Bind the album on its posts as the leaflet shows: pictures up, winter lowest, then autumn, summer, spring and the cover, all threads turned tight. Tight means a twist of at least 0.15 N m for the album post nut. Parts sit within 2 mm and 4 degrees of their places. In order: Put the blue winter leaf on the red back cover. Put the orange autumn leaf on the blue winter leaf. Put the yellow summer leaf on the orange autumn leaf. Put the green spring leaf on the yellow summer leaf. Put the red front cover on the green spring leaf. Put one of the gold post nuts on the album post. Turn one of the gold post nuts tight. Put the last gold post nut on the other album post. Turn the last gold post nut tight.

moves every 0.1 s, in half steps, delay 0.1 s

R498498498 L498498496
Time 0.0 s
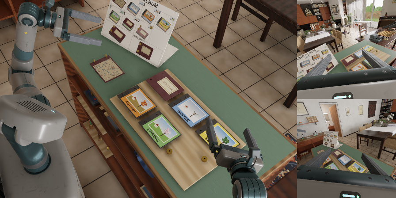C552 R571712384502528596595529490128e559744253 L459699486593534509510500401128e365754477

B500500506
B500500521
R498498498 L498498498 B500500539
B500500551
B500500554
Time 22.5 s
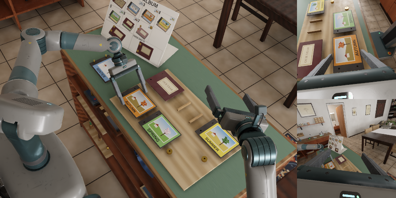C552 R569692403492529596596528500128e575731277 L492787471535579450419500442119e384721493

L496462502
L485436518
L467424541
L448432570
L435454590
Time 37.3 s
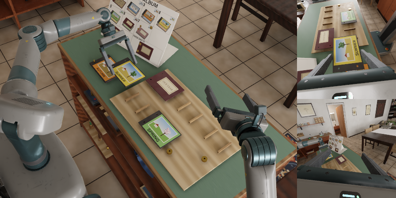C552 R569692404492529595596528500128e575731277 L477773508539574445418500442119e383718494

L392506583e498496502
L400518579e508496502
L414530569e520502503
L441540546e524514503
L469542523
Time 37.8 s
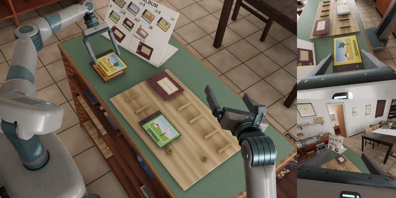C552 R569692404492529595596528499128e575731277 L455776526539574445418500442119e380717493

L488534506
L498522500
L500508498
hold
hold
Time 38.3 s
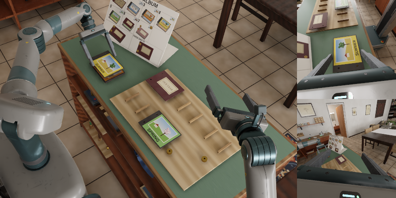C552 R569692404492529595596528500128e575731277 L451783529538575445418500442119e382720493

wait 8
L502496494
hold
L502496494
hold
hold
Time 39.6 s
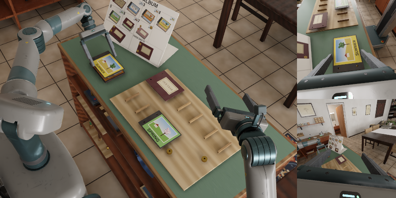C552 R569692404492529595596528500128e575731277 L452783529538575446418500442119e382720493

hold
L500498496
hold
L500502494
L500504494
L500508496
L500508496
L500510498
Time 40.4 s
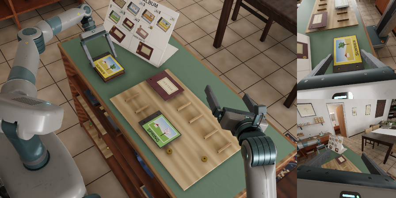C552 R569692404492529595596528500128e575731277 L452784529538575446418500442119e382721493

L500510496
L500508496
L498508496
L500508498
L500510498
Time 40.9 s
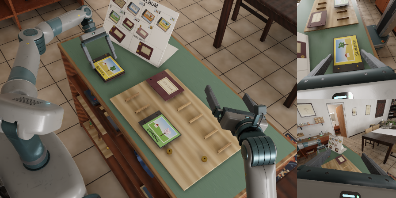C552 R569692404492529595596528500128e575731277 L452787529538575446418500442119e382722493

L500508498
hold
L498502496500500502510
hold
hold
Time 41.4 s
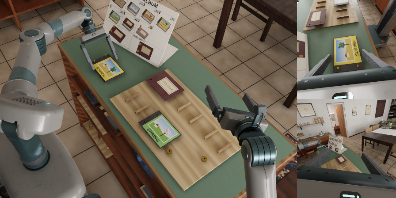C552 R569692404492529595596528500128e575731277 L452789529538575445418499442128e383723493

L500498498
hold
hold
hold
L500480496
L502460494
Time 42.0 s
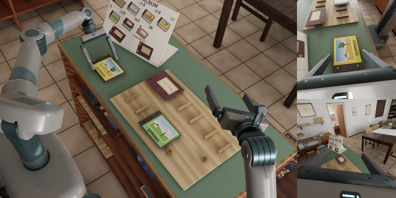C552 R569692404492529595596528499128e575731277 L452789529538575445418499442128e383723493

L511432478
L525418457
L546426429502500500500
L561448408
L571474392502500500500
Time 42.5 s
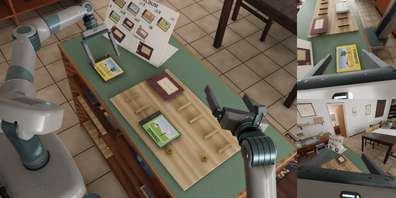C552 R569692404492529595596528500128e575731277 L457776522537576446418499442128e378718493

L575490386502500500500
L577498384e496494500
L577502384502500500500e506498502
L577502384e516500504
L577502384
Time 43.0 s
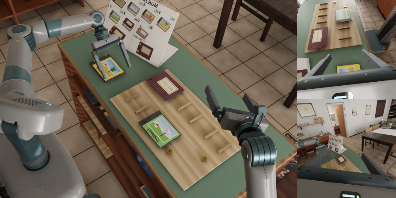C552 R569692404492529595596528500128e575731277 L472775499537577448418500442128e373716492

L577504384500500500500
L577504384502500502500
L577504384
L577502386
L577502386502500500500e564506508
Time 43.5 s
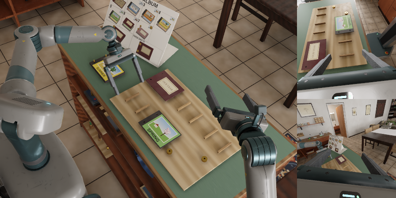C552 R569692404492529595596528500128e575731277 L488776475536578449418499442128e379718493

L577502386e572504508
L575502386502500500500e580500508
L573502388e586508503
L565500400e580506502
L556500414
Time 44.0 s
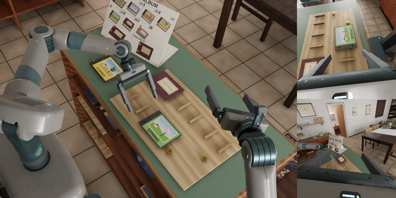C552 R569692403492529595596528499128e575731277 L504777452535579450418500442128e394718495

L540502437
L529500453
L517498471
L510498484
L504498492
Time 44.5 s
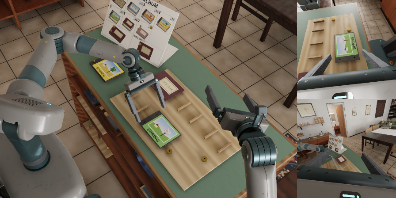C552 R569692403492529596596528500128e575731277 L512777441535579450418500442128e405719494

hold
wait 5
L496500500
hold
hold
hold
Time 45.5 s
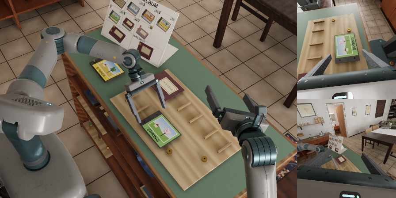C552 R569692403492529596596528500128e575731277 L512778440535579450418500442128e405720494

L508504488
L517514475
L527526461
L529536457
L523538465
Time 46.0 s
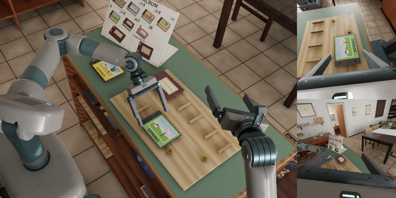C552 R569692403492529596596528499128e575731277 L515781436535579450418500442128e409721494

L515534478
L508522488
L502512494
L500504498
hold
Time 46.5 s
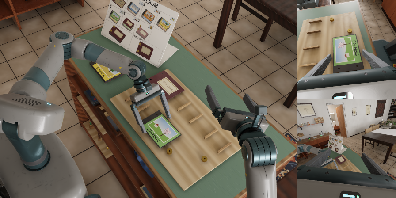C552 R569692403492529596596528500128e575731277 L518786432535579450418500442128e413725493

hold
L498500498502500500483
hold
L498498498
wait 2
L498498498500500500490
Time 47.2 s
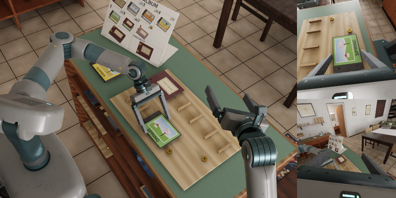C552 R569692403492529596596528500128e575731277 L518787432535579450418500442119e414725493

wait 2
L498478500
L496458504
L481432527
L462422553e448458512
L438434584
L425458602
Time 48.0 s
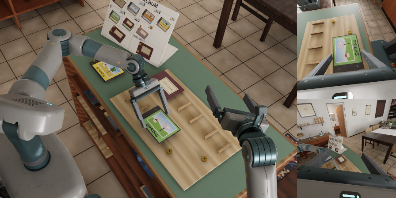C552 R569692403492528596596528500128e575731277 L516778436535579451419500442119e410720494

L417482614
L415494619
L415498621
L415498621e424492494
L413500619e436488494
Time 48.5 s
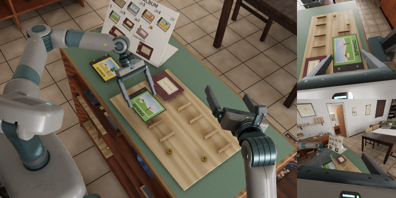C552 R569692403492529596596528500128e575731277 L500773459536579450418500442119e390717494

L413500619
L415500619
L415500619
L415500619
L415500619
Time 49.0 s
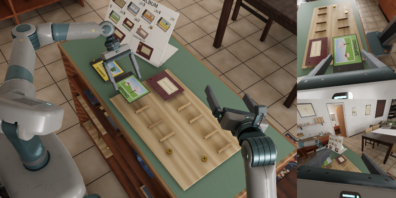C552 R569692403492529596596528500128e575731277 L482773484536579450418500442119e377716493

L415500619500502502500
L415500619
L415502619e514498504
L417506616e520498503
L421516610e530500505
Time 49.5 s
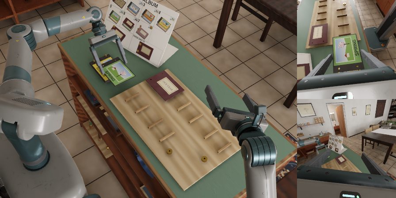C552 R569692404492529595596528499128e575731277 L465774510535579449418500443119e373716492

L431528596
L452540567
L473544539
L490538514
L498524502
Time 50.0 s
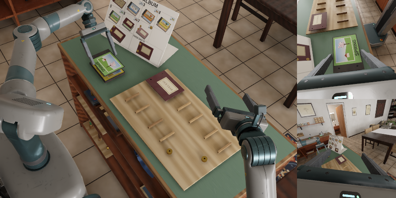C552 R569692404492529595596528499128e575731277 L452780528535579449418499443119e379717493

L500510498
hold
hold
hold
hold
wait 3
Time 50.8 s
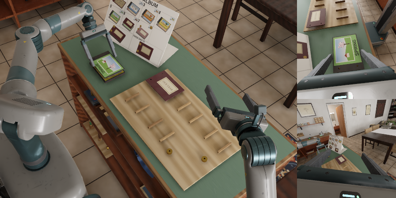C552 R569692404492529595596528499128e575731277 L452783529534579450418499443119e380719493

hold
hold
hold
L500496494
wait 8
L500498498500500498500
L502502498
L500506498
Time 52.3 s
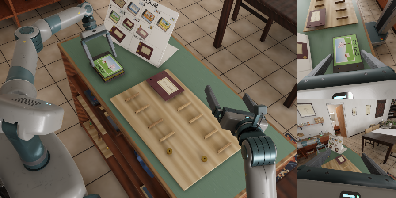C552 R569692404492529595596528500128e575731277 L452783529535579450418499443119e380719493

L500508496
L500510496
L500510496
L500510498
L500510498
